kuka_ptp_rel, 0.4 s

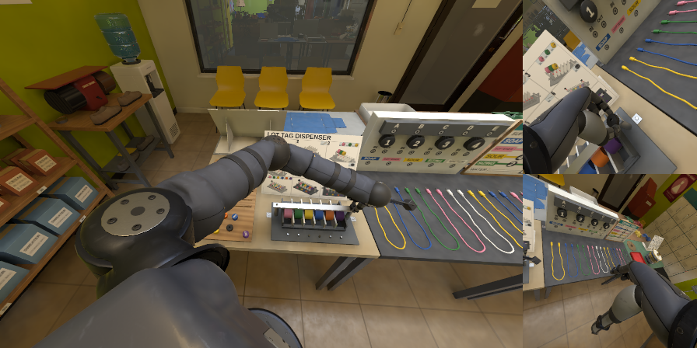R joints 110 54 -73 103 -99 95 -133, 532 -256 505, 0 0 -100, 100 0 0, 96, tips 15 -12 123, 21 106 124, 4 106 125, -13 107 122, -28 104 102. L joints 76 17 -100 75 42 -74 98, 644 84 100, 0 0 -100, -90 -44 0, 12, tips 16 -28 124, 15 -66 125, 6 -45 62, -10 -43 56, -21 -41 52. Torso joints 767. Base. Head 46 45. Camera 106 57 681, 49 50 -71, 72 -70 0

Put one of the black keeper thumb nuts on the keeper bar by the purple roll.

R: PTP_REL {A1 0.01, A2 0.12, A3 0.03, A4 0.10, A5 0.04, A6 0.00, A7 0.00}
L: PTP_REL {A1 0.01, A2 0.20, A3 -0.04, A4 0.34, A5 -0.18, A6 0.21, A7 -0.20}
L: GRIP(16.8)
L: SET_thumb({thumb_x -0.1, thumb_y 12.0, thumb_z 2.1})
L: SET_index({index_x -1.2, index_y -12.4, index_z 2.0})
L: SET_little({little_x -0.6, little_y -0.9, little_z -0.3})
